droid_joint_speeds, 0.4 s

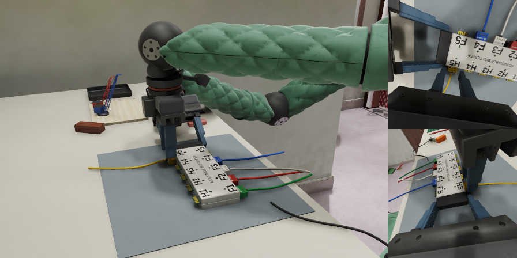R joints 41 34 -17 87 -91 87 -53, 887 -283 18, 17 80 -58, 98 -20 0, 70. L joints 89 -8 -88 44 -92 90 -139, 943 -251 38, 0 0 -100, 20 98 0, 30. Torso joints 515. Camera 1218 360 362, -44 -81 -39, -87 49 -2

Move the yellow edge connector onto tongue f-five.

[0.00, 0.00, 0.00, 0.00, 0.00, 0.00, 0.00, 0.46, -0.04, 0.00, -0.02, -0.01, -0.02, -0.04, -0.02, 0.72, 0.000]
